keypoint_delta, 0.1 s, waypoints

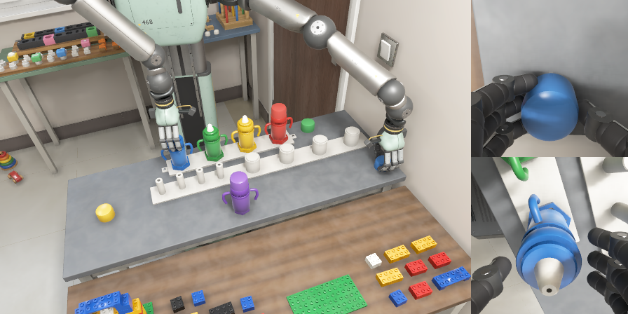R -276 801 971, 0 100 -1, 3 -1 -100, 71, tips 0 -45 145, 23 43 147, 0 43 147, -23 43 146. L 447 907 912, 0 100 1, -26 -1 97, 43, tips 0 31 143, 23 -19 145, 0 -29 147, -23 -22 146. Base. Camera 933, -5 68 73, 100 7 0

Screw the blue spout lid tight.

R502500501501499485499499514t500509500i500491500m500491500r500491500 L499499500505501487497501514t500456478i500521492m500534487r500526490 B500500500
